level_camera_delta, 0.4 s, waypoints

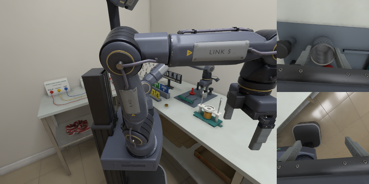R 273 274 290, 0 100 0, -6 0 -100, 110. L 543 535 1025, 0 100 0, -86 0 -51, 55. Base. Camera 588, -3 43 90, 100 6 0

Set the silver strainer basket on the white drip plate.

R500500500500500500500 L463397394500500500495 B500500500
